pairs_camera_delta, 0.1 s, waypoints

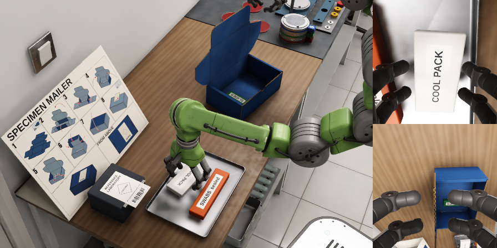R 258 -388 1613, -16 81 56, 74 47 -47, 28, tips 18 -22 131, 18 22 131, -18 22 131, -18 -22 131. L 3 150 1381, 0 69 73, -81 -43 40, 62, tips 19 40 146, 18 -38 146, -18 -38 147, -18 39 147. Base. Camera 1129, 0 -69 -72

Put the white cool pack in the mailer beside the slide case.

R: position x=+0 y=+0 z=+0 grip=-1 thumb thumb_x=+0 thumb_y=+0 thumb_z=+0 index index_x=+0 index_y=+0 index_z=+0 middle middle_x=+0 middle_y=+1 middle_z=+0 ring ring_x=+0 ring_y=+0 ring_z=+0 | L: position x=+1 y=+4 z=+5 rotation rx=+0.0 ry=+0.0 rz=-0.1 grip=+2 thumb thumb_x=+0 thumb_y=+1 thumb_z=+0 index index_x=+0 index_y=-1 index_z=+0 middle middle_x=+0 middle_y=-1 middle_z=+0 ring ring_x=+0 ring_y=+1 ring_z=+0 | base forward=+0 left=+0 turn_left=+0.0
